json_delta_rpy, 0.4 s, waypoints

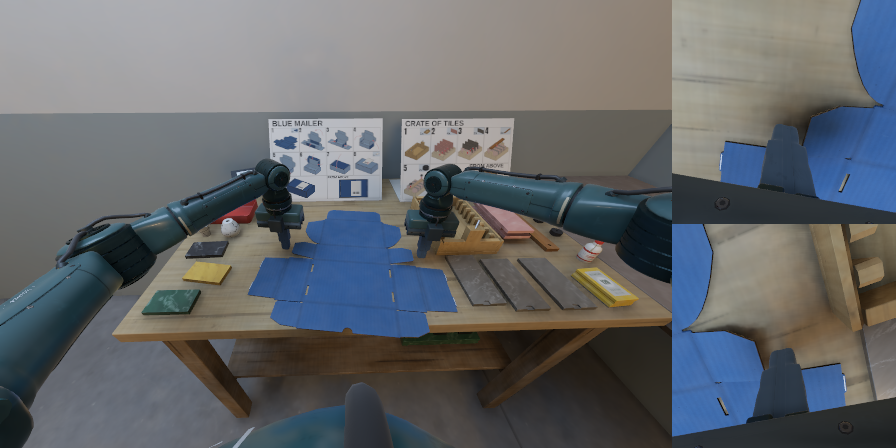R 568 -176 32, -2 -1 -100, 1 -100 1, 0. L 565 195 31, 0 -1 -100, 0 -100 1, 0. Base. Head 6 37. Camera 115 9 454, 79 8 -60, 10 -99 0

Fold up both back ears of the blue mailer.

{"right": {"position": {"x": -0.2, "y": 12.2, "z": -14.7}, "rotation": {"roll": 8.5, "pitch": 0.2, "yaw": 0.1}}, "left": {"position": {"x": 0.6, "y": -11.5, "z": -13.3}, "rotation": {"roll": -8.3, "pitch": 0.1, "yaw": -0.1}}, "base": {"forward": 0.0, "left": -0.1, "turn_left": 0.0}}
